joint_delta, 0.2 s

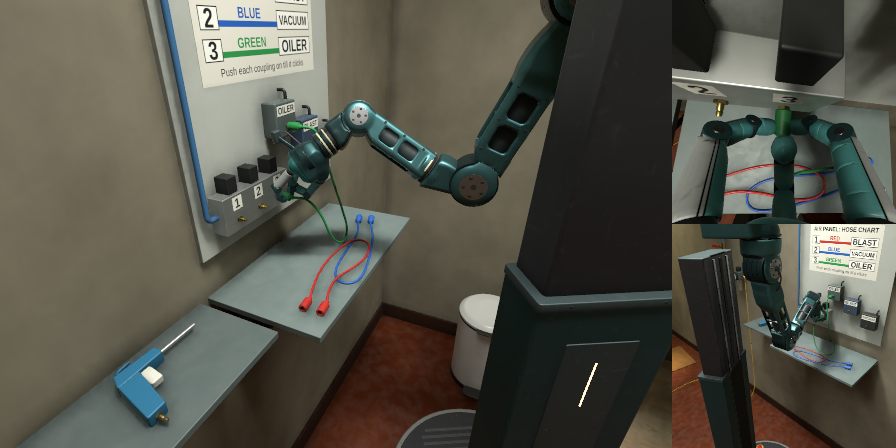R joints -69 14 108 28 -71 114, 238 491 162, 33 44 -83, 63 -76 -16, 20, tips 0 -19 146, 13 7 148, 18 -11 99. Torso joints 820. Base. Camera -584 418 502, 89 -3 -45, -5 -100 -2

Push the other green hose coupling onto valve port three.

R500500501501498499513t500483503i510506500m500500500 B500500500
